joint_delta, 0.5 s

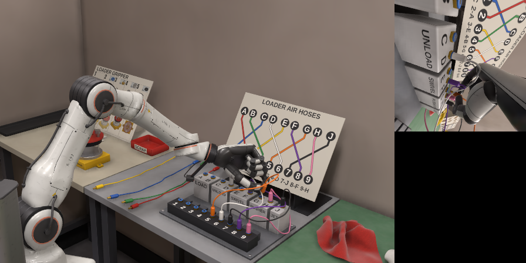R joints 32 28 102 -119 52 39, 532 -551 132, -42 -82 -40, 89 -46 0, 0, tips 26 51 156, 27 79 158, 10 65 89, -14 61 79, -32 60 72. Torso joints 467. Base. Camera -938 -658 890, 91 21 -36, 23 -97 2

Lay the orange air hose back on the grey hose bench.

R498511502488506514500t503515492i501487493m500500500r500500500l501500500 B500500500
